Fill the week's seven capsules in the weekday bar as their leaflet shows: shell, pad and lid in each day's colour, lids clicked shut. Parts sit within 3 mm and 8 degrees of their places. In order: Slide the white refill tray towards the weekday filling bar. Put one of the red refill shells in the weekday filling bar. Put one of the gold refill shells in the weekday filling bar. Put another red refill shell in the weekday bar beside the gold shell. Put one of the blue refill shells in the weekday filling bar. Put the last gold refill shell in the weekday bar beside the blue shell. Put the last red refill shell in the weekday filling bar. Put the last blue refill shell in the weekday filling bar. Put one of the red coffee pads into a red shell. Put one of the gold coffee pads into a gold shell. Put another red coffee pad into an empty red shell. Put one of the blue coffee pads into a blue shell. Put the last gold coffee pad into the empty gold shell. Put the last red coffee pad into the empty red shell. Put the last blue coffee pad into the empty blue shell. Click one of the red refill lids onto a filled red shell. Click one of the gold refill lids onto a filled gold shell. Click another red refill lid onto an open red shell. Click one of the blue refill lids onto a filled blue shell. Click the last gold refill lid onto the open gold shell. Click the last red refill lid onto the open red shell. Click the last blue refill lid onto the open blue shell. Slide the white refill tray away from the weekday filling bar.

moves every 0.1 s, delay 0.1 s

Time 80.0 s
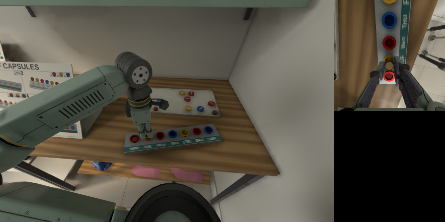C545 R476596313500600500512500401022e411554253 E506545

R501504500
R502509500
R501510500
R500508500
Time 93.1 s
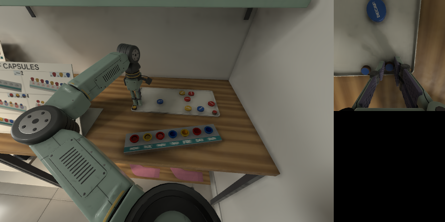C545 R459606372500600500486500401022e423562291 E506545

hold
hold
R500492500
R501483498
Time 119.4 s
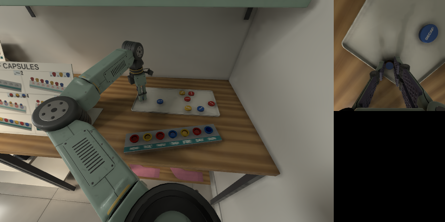C545 R461606382500600501555501417022e429561298 E506545

hold
R500491500
R502481498
R511472492500502500500
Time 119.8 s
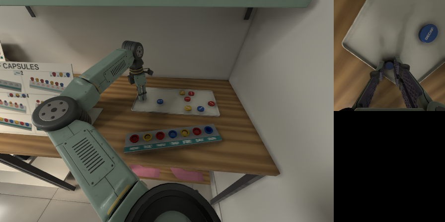C545 R461604381500600501555501417022e430559298 E506545

R521470485499503500500
R532477477499505500500
R540488470500507500500
R544496467500508500500
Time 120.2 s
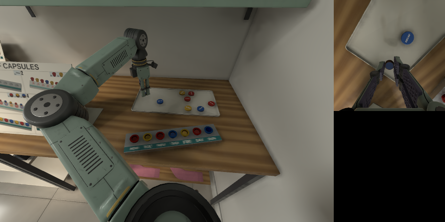C545 R471593374500600501551501414022e430554296 E506545

R544499467499507499500
R546501467499507499500
R546501467499508499500
R545500467499508499500
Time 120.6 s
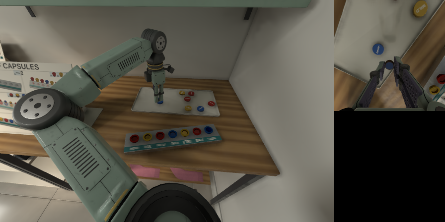C545 R490593359499600501541501409022e430552295 E506545

R545500467499507499500
R546500467499507499500
R546501467499508500500
R547501467499508499500
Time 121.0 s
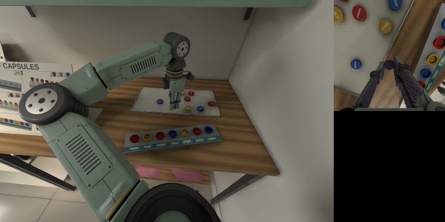C545 R509593345500600501531501405022e434549299 E506545

R546500467500508499500
R545500467500507499500
R544501468499507500500
R540502471499507500500
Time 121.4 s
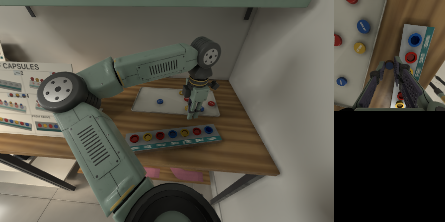C545 R528593331500600501520501402022e444545306 E506545

R534503476500506499500
R525504483500504499500
R515504489
R507503495499501499500
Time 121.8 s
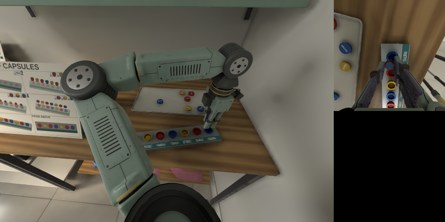C545 R540594321499600501513501401022e452543310 E506545

hold
hold
hold
R500505500
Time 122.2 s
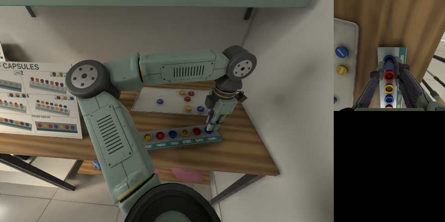C545 R541595321500600500512500401022e452543310 E506545

R500510500
R500511501
R500508501
R501506500
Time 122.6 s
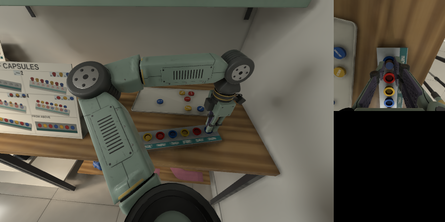C545 R541599321500600500512500401022e451545311 E506545

R500505500
R500504500
R500503500500500500512
hold
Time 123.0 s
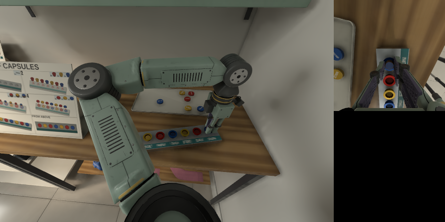C545 R541600321500600500512500401022e451546311 E506545

R500500500
hold
hold
hold
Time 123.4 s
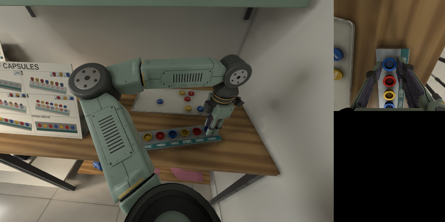C545 R541601321500600500512500401034e451546311 E506545

R500494500500500500513
R499488503
R497487512
R494491524
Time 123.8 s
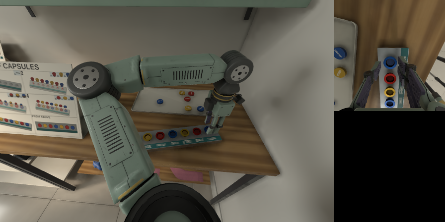C545 R541597323500600500512500401047e451545311 E506545

R491495537
R489497546
R488499550
R487499551
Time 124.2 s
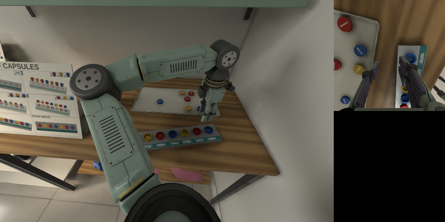C545 R537595341500600499512499401047e452547312 E506545

R487500552
R487500552
R487501552
R487503551
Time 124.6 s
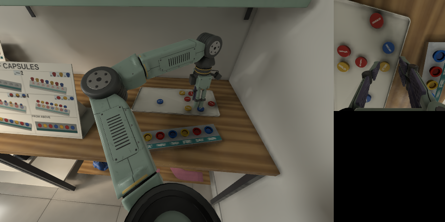C545 R532595363500600499512499401047e456550316 E506545

R490505543
R492508536
R494509525
R497509514
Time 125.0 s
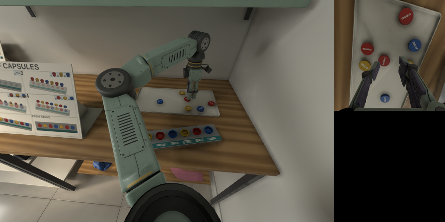C545 R528598378500600499512499401047e461553320 E506545

R499505506
hold
hold
hold
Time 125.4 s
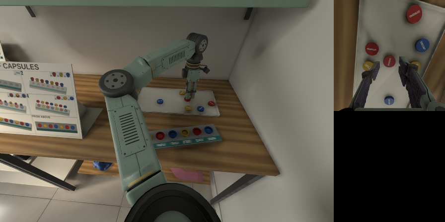C545 R528599379500600500512500401047e461554320 E506545

R499505500
R499510500
R499513499
R499513499
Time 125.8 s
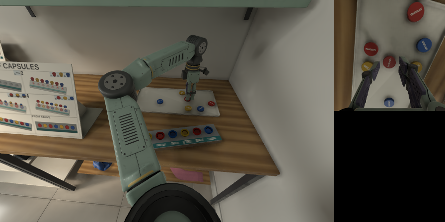C545 R527603379500600500512500401047e460555320 E506545

R499511500
R499507501
R500504500
R500502500
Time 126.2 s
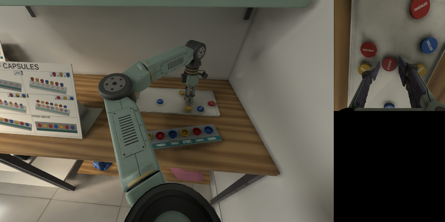C545 R527606379500600500512500401047e459557320 E506545

hold
R500501500500500500460
R500500500500500500460
R500500500500500500460
